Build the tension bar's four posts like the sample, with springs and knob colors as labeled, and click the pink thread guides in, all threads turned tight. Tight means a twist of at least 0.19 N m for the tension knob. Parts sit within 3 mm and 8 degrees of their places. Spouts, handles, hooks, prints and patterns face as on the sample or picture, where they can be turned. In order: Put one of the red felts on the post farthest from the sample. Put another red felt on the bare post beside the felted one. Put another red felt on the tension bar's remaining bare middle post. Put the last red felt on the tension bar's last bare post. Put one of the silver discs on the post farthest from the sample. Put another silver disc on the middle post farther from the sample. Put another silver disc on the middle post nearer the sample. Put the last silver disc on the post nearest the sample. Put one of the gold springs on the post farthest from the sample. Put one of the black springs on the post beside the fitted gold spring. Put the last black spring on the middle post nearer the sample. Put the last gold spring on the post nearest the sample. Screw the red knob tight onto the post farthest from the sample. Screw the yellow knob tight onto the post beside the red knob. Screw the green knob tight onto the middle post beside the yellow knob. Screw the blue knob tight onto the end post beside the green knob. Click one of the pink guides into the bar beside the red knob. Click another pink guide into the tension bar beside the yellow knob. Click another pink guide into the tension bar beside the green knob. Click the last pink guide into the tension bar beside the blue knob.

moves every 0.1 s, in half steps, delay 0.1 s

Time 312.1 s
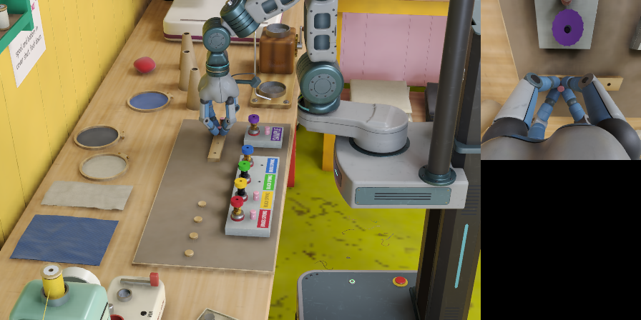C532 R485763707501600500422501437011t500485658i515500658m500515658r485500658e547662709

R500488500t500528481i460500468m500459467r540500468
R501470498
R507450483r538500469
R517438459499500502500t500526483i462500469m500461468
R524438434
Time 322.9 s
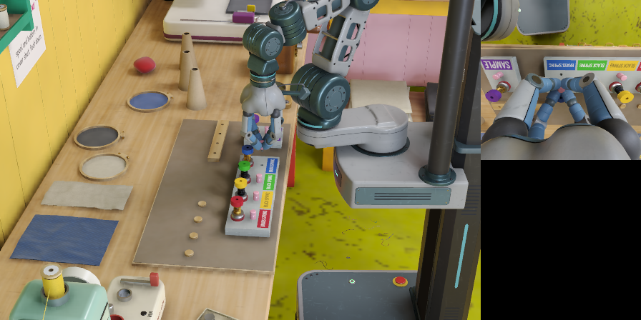C532 R512748664500600500422500438007t500489656i512500656m500514657r487500657e569667705

hold
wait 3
R499500502
hold
hold
Rt500525483i464501471r538501469
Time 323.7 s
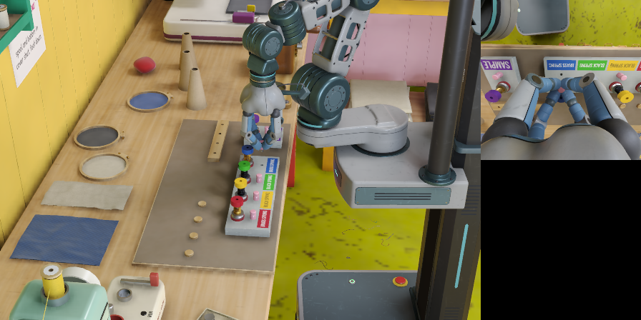C532 R512748664500600500422500438007t500488656i512500656m500514657r487500657e569667705

Ri464501471r538501469
R500514500i464501471r538501469
R500540500i464501471r538501469
R501552498i464501470r538501468
R500546500i464501470r538501468e479492500
R502528501i464501471r538501468e481494509
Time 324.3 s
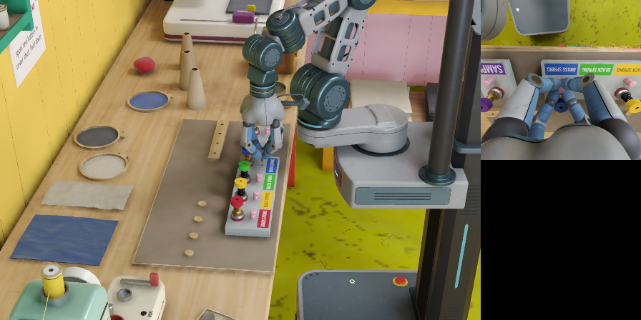C532 R512757664500600500422500438007t500488656i512500656m500514657r487500656e566666704

Ri464502471m500459466r538501468e489498509
R500502500i464502471m500459467r538502468
R500500500i464502471r538502468
Ri464502471r538502468
Ri464502471m499459466r538502468
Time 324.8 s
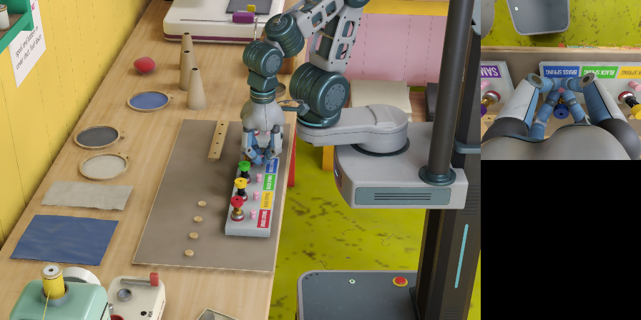C532 R512759664500600500422500438007t500488656i512500656m500514657r487500656e564665705

R500504500i464502471r538502468
R500510500i464502471r538502468e487496509
R500512500i464502471r538502468e481494513
R499510502i464502471r538502468e482496509
R500514500i464502471m499459467r538502469e484496505
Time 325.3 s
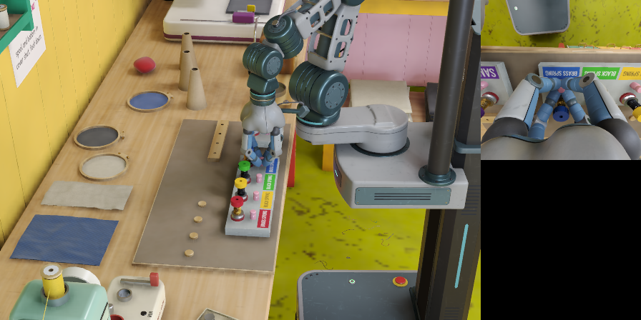C532 R512760664500600500422499438006t500488656i512500656m500514657r487500656e561665707

R500516500t500525484i464502471m499459467r538502469e484496504
Ri464502471r538502468
R500514500i464502471r538502468
Ri464502471r538502468
Rt500526481m500460468r537500470
hold
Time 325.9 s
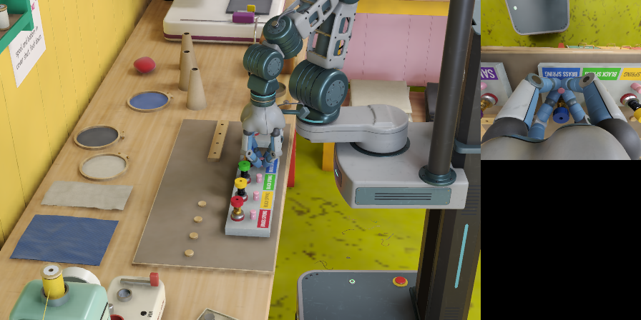C532 R512761664499600500422499438006t500489656i512500656m500514657r487500656e560664708

R500508500
R499500502
R499496502e496498507
R500496500
hold
hold
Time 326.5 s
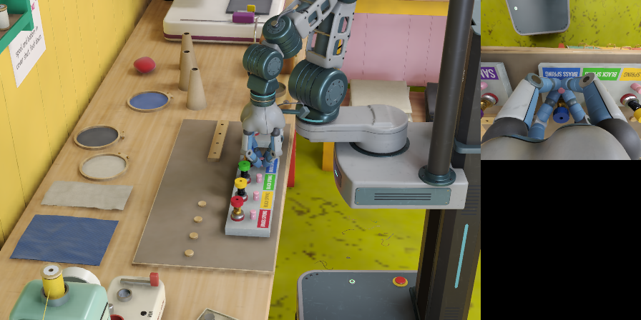C532 R512761664500600500422500438006t500489656i512500656m500514657r487500656e559664709

R500496500500502500500t500514492i480500487m500477486r521500487
Rt500501500i501500500m500501500r501500500
Rt500498500i502500500m500502500r498500500e493498508
R500492500t500496500i504500500m500504500r496500500
R499472502e495498522
R500448500e502500528
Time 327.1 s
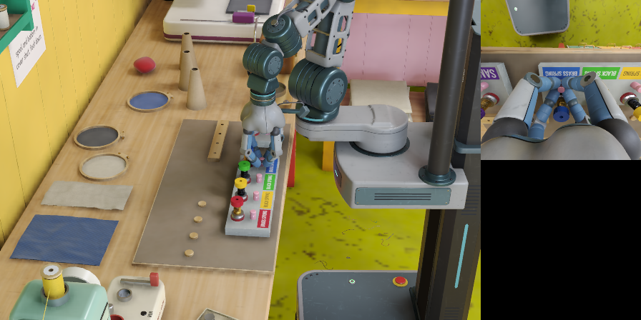C532 R512759664500600500421500438014t500485656i516500656m500518658r483500657e558664711

R499422502t500498500
R500404500t500493501i506500501m500506500r494500501
R501396498t500482501i517500501m500516500r484500501
R500400500
R500416500r489500500
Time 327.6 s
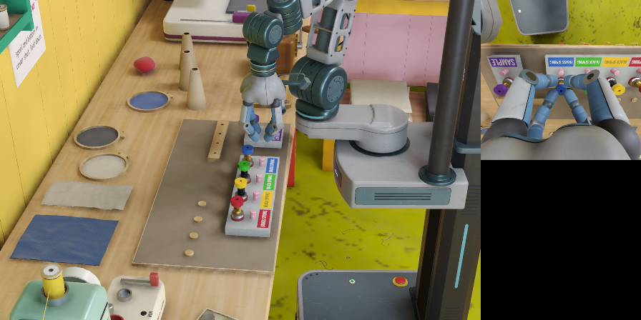C532 R512736664499600499421499438036t500472657i526500657m500527658r473500658e562665716

R500438500
R500466500i502500500
Rr499500500
Ri501500500
R500500500
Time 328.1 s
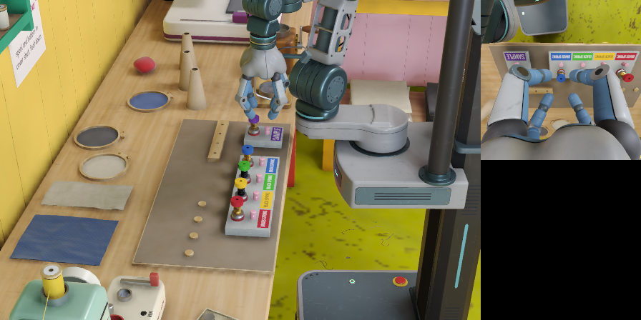C532 R512725664500600500421500438050t500466657i534500657m500535658r466500658e562665716

hold
hold
hold
hold
hold
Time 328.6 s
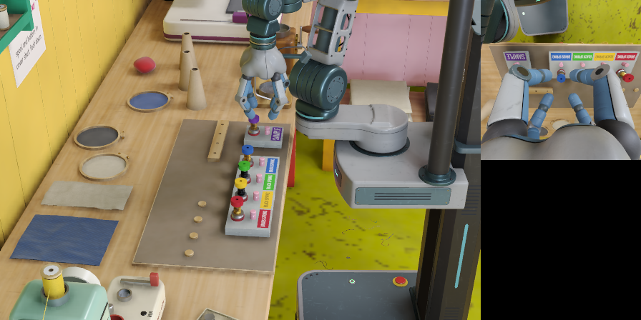C532 R512725664500600500421500438050t500466657i534500657m500535658r466500658e562665716

hold
hold
hold
hold
hold
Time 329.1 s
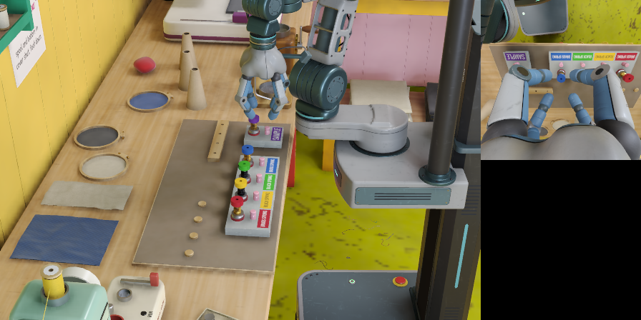C532 R512725664500600500421500438050t500466657i534500657m500535658r466500658e562665716

done
